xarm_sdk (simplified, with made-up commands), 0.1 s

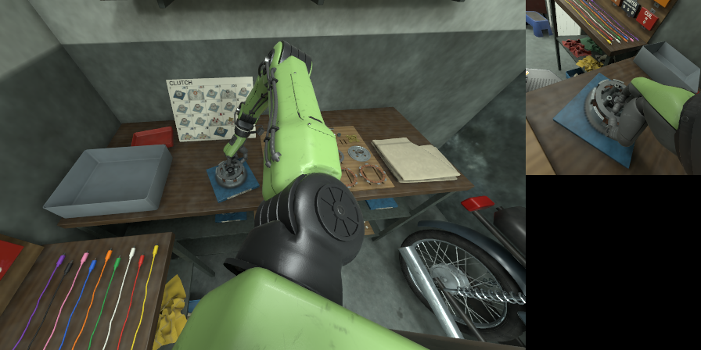R 381 -491 73, -17 -1 -99, 56 82 -10, 3, tips 18 33 107, 19 57 108, 7 45 64, -10 42 58. Base. Head -66 52. Camera 80 -69 652, 25 -56 -79, -91 -41 0
arm.set_servo_cartesian([380.9, -490.9, 72.7, -174.1, -7.7, 145.0])
arm.set_gripper_position(25)
arm.move_thumb(17.5, 33.3, 106.7)
arm.move_index(18.7, 57.4, 107.9)
arm.move_middle(6.6, 44.9, 64.2)
arm.move_ring(-9.8, 42.1, 57.7)
base.move(0.0, 0.0, 0.0)
head.move(-66.0, 52.1)

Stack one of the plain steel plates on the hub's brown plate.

arm.set_servo_cartesian([380.6, -490.7, 72.6, -174.1, -7.7, 145.0])
arm.set_gripper_position(27)
arm.move_thumb(17.5, 32.3, 106.7)
arm.move_index(18.7, 58.4, 107.9)
arm.move_middle(6.6, 45.0, 64.2)
arm.move_ring(-9.8, 41.4, 58.4)
